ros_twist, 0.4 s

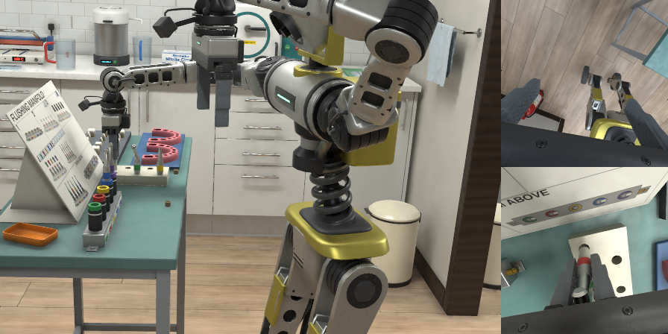R 414 -510 86, 0 0 -100, -25 -97 0, 17. L 338 272 389, 0 0 -100, 0 -100 0, 110. Base. Camera 595 1270 626, -30 -91 -30, -95 30 5

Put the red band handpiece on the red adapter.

right_twist: {linear: {x: 0.047, y: 0.139, z: 0.078}, angular: {x: 0.00, y: 0.00, z: -0.66}}
right_gripper: {position: 0.000}
left_twist: {linear: {x: 0.000, y: 0.000, z: 0.000}, angular: {x: 0.00, y: 0.00, z: 0.00}}
left_gripper: {position: 0.110}
cmd_vel: {linear: {x: 0.000, y: 0.000}, angular: {z: 0.000}}
